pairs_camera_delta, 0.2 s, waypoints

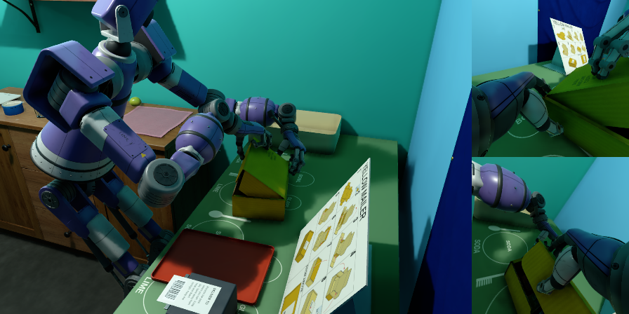R 60 -21 1232, 19 79 58, 87 -41 27, 72, tips 16 2 124, 24 90 125, 6 89 125, -10 40 66. L 166 36 1309, -42 90 -8, -63 -23 74, 71, tips 15 -4 125, 24 -90 125, 7 -90 125, -10 -40 66. Base. Camera 1461, -2 -88 -47

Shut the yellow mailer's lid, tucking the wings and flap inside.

R: position x=-1 y=+24 z=+12 rotation rx=-1.4 ry=+2.7 rz=-5.2 grip=-4 thumb thumb_x=-2 thumb_y=+4 thumb_z=+1 index index_x=+0 index_y=-2 index_z=-1 middle middle_x=+0 middle_y=+0 middle_z=+0 ring ring_x=+0 ring_y=+0 ring_z=+0 | L: position x=+0 y=+0 z=+0 grip=-1 thumb thumb_x=+0 thumb_y=+0 thumb_z=+0 ring ring_x=+0 ring_y=+0 ring_z=+0 | base forward=+0 left=+0 turn_left=+0.0
